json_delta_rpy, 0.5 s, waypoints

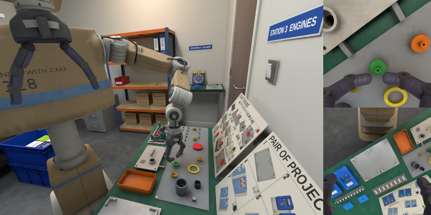R 285 10 1228, 0 0 -100, 0 100 0, 126, tips 0 -74 146, 0 74 147. L 273 365 822, 0 0 -100, -1 100 0, 14, tips 0 16 130, 0 -15 130. Base. Camera 674 -28 1287, -72 60 -34, 66 75 -7

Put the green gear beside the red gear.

{"right": {"position": {"x": -0.5, "y": 0.2, "z": 0.1}, "rotation": {"roll": 0.0, "pitch": -0.1, "yaw": 0.0}}, "left": {"position": {"x": 0.2, "y": 0.4, "z": -26.6}, "rotation": {"roll": 0.1, "pitch": -0.4, "yaw": 0.0}, "thumb": {"thumb_x": 0.0, "thumb_y": -0.5, "thumb_z": -0.6}, "index": {"index_x": 0.0, "index_y": 0.8, "index_z": -0.1}}}
